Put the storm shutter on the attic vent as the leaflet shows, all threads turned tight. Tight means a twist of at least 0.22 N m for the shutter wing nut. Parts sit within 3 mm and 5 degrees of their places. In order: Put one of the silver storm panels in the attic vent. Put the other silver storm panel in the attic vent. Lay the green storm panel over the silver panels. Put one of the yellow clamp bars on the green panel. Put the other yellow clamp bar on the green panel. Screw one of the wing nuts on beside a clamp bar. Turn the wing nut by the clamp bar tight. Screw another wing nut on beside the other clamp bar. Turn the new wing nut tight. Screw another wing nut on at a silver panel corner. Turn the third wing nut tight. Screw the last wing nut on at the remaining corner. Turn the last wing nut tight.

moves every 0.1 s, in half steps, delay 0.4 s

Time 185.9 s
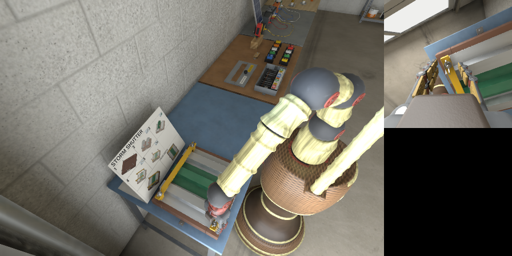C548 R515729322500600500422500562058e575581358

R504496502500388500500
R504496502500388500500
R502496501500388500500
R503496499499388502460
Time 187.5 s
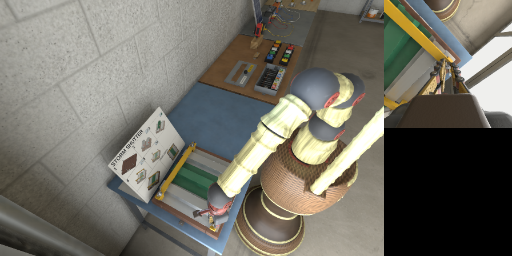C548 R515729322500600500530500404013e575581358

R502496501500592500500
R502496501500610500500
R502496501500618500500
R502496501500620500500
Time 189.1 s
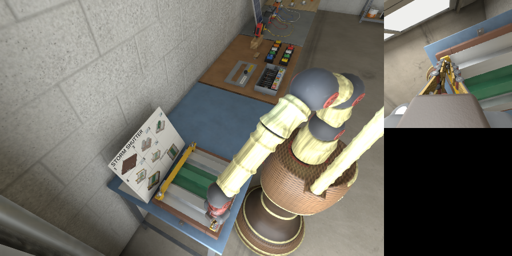C548 R514729322500600500452500588013e575581358

R504496500500620500500
R504496500500620500500
R504496500499620502500
R504496500499620502500
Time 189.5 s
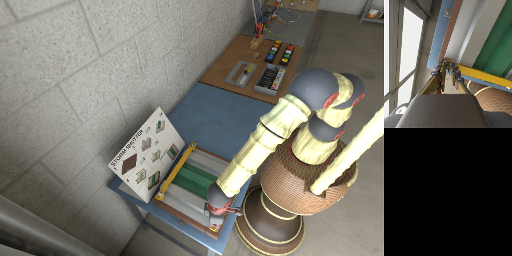C548 R515729322500600500535500594013e575581358

R503496499500620500500
R503496499500620500500
R503496499500618500500
R503496499499614502500
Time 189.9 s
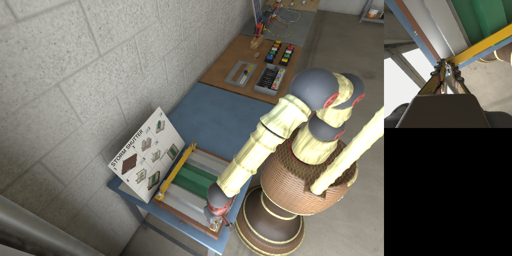C548 R515729322500600500594500533013e575581358

R503496499499594502500
R503496499500568500500
R503496499500538500500
hold
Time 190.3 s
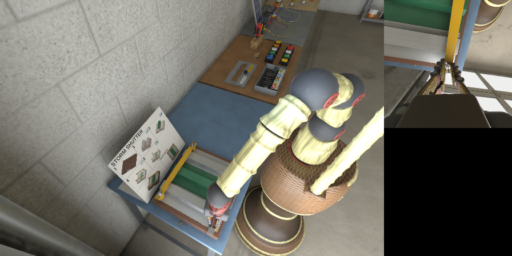C548 R515729322500600500587500450013e575581358

hold
hold
R503496499500496500540
R503496499500490500540
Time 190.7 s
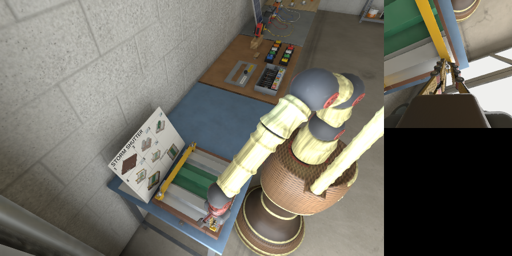C548 R515729322500600500566500425013e575581358

R503496499500484500540
R503496499499480502540
R502496501499472502540
R503496503500460500534
R503496503500444500500
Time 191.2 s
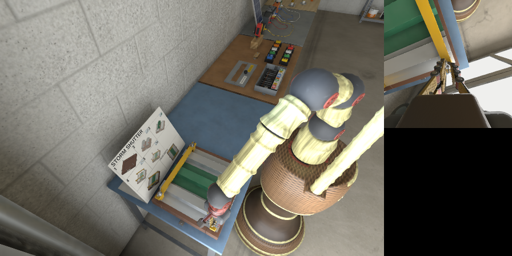C548 R515729322500600500569500428015e575582358

R504496502500430500500
R504496502500416500500
R504496502500408500500
R502496501500404500500
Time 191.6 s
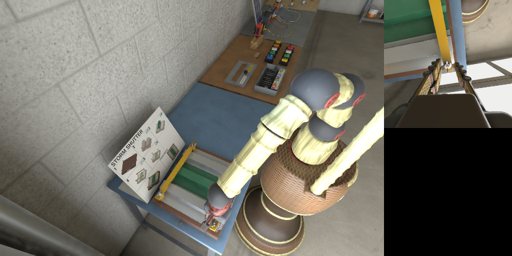C548 R515729322500600500585500447046e575581358

R502496501500402500500
R502498501500402500500
R504498502500402500500
R504496502500402500500
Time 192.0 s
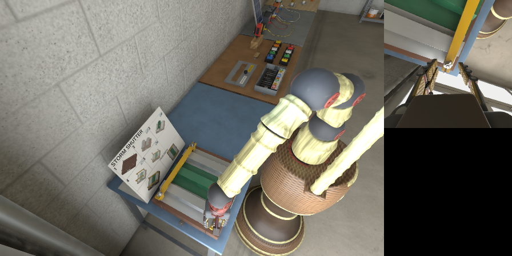C548 R515729322500600500600500506058e575581358

R501496503500404500460
R501496503500404500460
R502496501500404500460
R502496501500408500500
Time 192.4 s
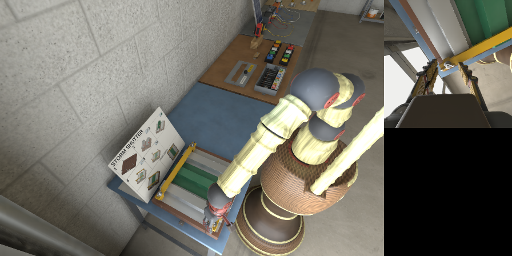C548 R515729322500600500571500570058e575581358

R502496501500418500460
R502496501500436500465
R502496501500456500500
R504498502500482500500
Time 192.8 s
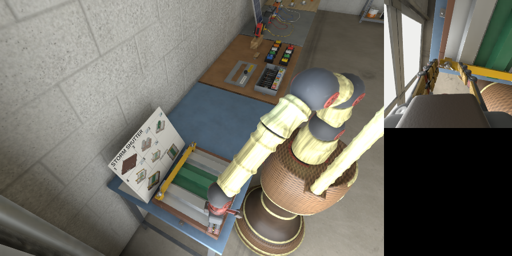C548 R515729322500600500509500600049e575581358

R505496504500506500500
R506496502500524500500
R504496500500536500500
R504496500500554500500
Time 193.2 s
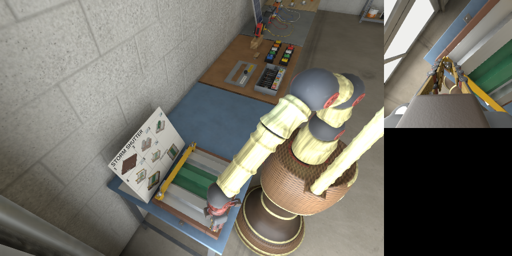C548 R514729322500600500468500595017e575581358

R504496500500572500497
R504496500500590500497
R504496500500604500497
R504496500500612500497
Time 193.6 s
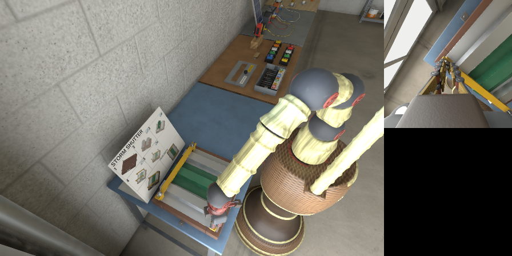C548 R515729322500600500487500599013e575581358

R504496500500614500497
R504496500499614502497
R504496500499614502497
R503496499500614500506
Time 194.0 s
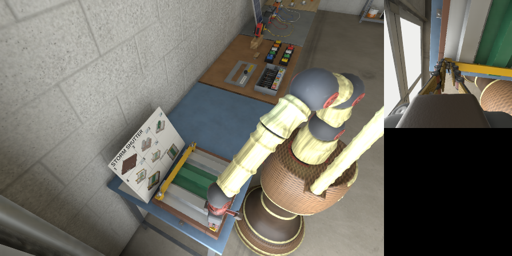C548 R515729322500600500551500586013e575581358

R503496499500610500500
R503496499500592500500
R504496500499568502500
R506496501499538502500
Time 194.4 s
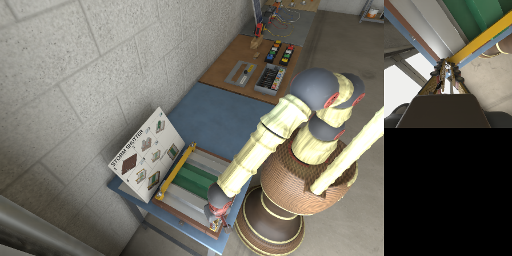C548 R515729322500600500598500521013e575581358

hold
R508496501500506500500
hold
R508496501500504500518
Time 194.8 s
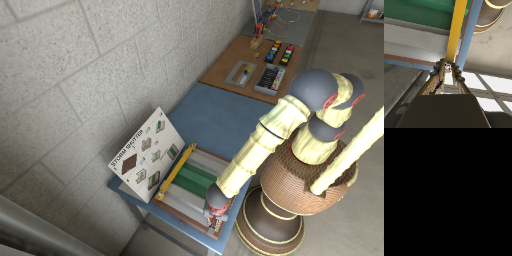C548 R514729322500600500593500464016e575581358

hold
hold
hold
hold
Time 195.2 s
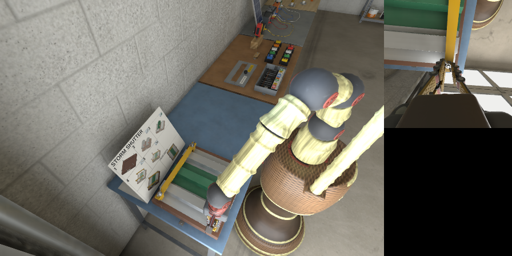C548 R514729322500600500592500462016e575581358

hold
R500498500500500500500
hold
hold
hold
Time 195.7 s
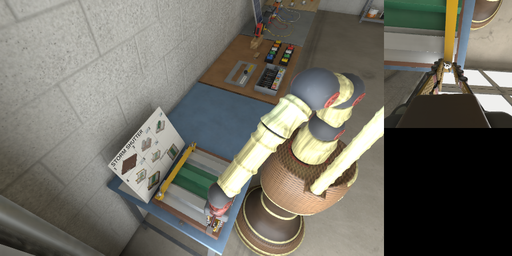C548 R515729322500600500592500461032e575581358

hold
R504464502
R504428506
R505394524
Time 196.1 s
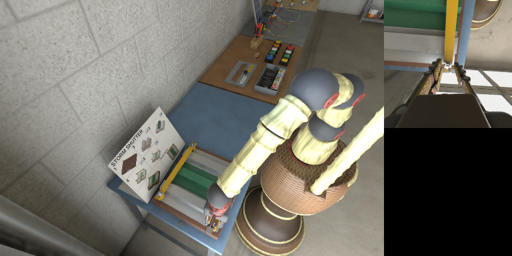C548 R515729322500600500592500461034e575581358

R514388549500500500540
R518400580500500500540
R523424599501500498540
R522450592501500498540
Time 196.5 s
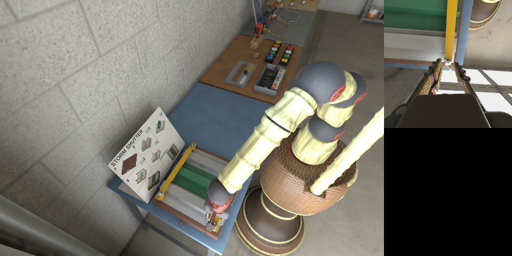C548 R515717324500600500592500461034e581574363

R516470570503500499540
R509486539503500499538
hold
hold
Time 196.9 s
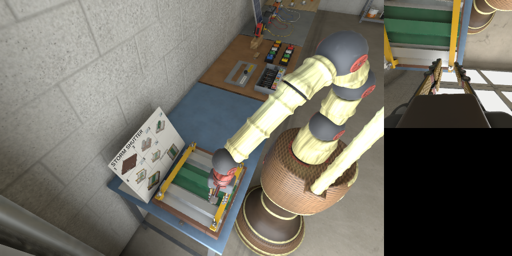C548 R519700341499600499592500461037e593564375

hold
hold
hold
hold
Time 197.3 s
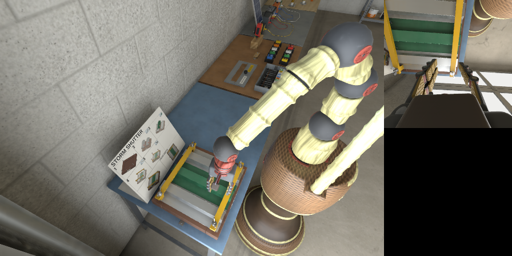C548 R520699346500600500592500461069e595563377

hold
hold
hold
hold
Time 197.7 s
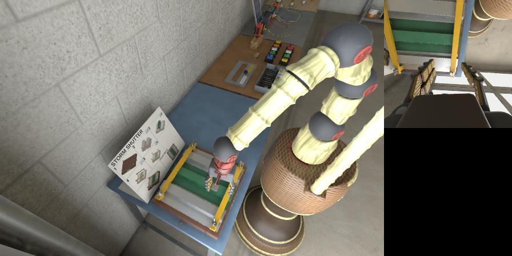C548 R520699346500600500592500461075e595563378

hold
hold
hold
hold
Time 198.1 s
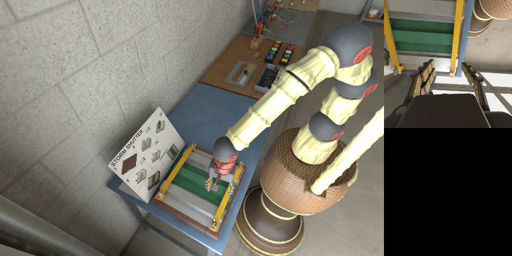C548 R520699346500600500592500461075e595563378

hold
hold
hold
hold
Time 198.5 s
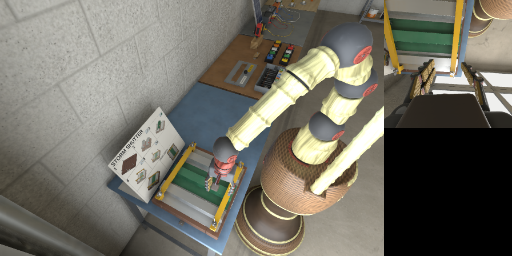C548 R520699346500600500592500461075e595563378

done
